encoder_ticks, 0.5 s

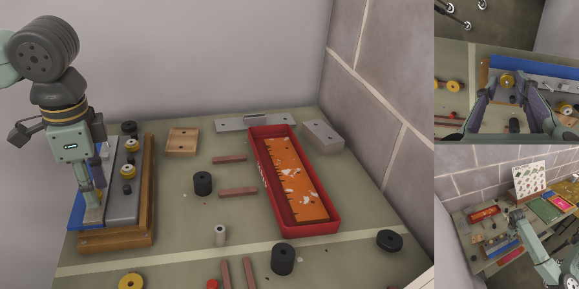R joints -51 100 75 110 75 100 165, 671 -42 81, 0 0 -100, 73 69 0, 36. Torso joints 618. Base. Camera 391 -442 484, 71 39 -59, 47 -88 -3
1468,3191,2896,3299,2899,3191,3923,36,618,0,0,2048

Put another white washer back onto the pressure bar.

1475,3264,2914,3244,2842,3167,3452,29,618,0,0,2048
